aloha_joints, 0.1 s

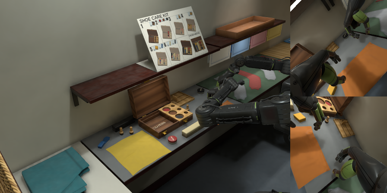R joints 70 38 -67 86 69 -72 10, 563 -165 79, -15 -9 -98, 82 54 -18, 30, tips 15 24 124, 24 69 125, 6 69 125, -10 41 66, -21 39 60. L joints 70 26 -79 109 33 -78 68, 510 7 86, 12 -4 -99, -96 24 -13, 52, tips 15 -13 124, 24 -80 125, 6 -80 125, -10 -41 66, -22 -39 60. Torso joints 375. Base. Camera -309 1176 913, 69 -54 -48, -64 -77 -6
[1.222, 0.449, -1.383, 1.894, 0.576, -1.369, 1.181, 0.54, 0.015, -0.013, 0.124, 0.024, -0.080, 0.125, 0.006, -0.080, 0.125, -0.010, -0.041, 0.066, -0.022, -0.039, 0.060, 1.228, 0.665, -1.175, 1.496, 1.209, -1.264, 0.181, 0.31, 0.015, 0.024, 0.124, 0.024, 0.069, 0.125, 0.006, 0.069, 0.125, -0.010, 0.041, 0.066, -0.021, 0.039, 0.060, 0.375, 0.000, 0.000, 0.000]

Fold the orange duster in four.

[1.193, 0.449, -1.436, 1.986, 0.413, -1.360, 1.264, 0.54, 0.015, -0.013, 0.124, 0.024, -0.081, 0.125, 0.006, -0.080, 0.125, -0.010, -0.041, 0.065, -0.021, -0.039, 0.060, 1.207, 0.691, -1.155, 1.504, 1.277, -1.223, 0.023, 0.31, 0.015, 0.024, 0.124, 0.024, 0.070, 0.126, 0.006, 0.070, 0.125, -0.010, 0.041, 0.066, -0.021, 0.039, 0.060, 0.375, 0.000, 0.000, 0.000]
